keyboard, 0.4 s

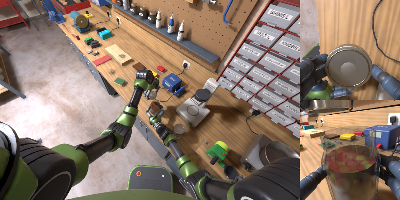R 38 832 475, 1 13 99, 100 0 -1, 69, tips 0 -41 145, 12 45 146, -12 45 147. L 15 732 528, -4 100 -4, 79 6 62, 62, tips 0 39 145, 12 -41 147, -12 -40 147. Camera 919, 0 84 55, 100 0 0

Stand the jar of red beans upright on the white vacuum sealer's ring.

R> a14 f13 w35 x15 L> f24 x14
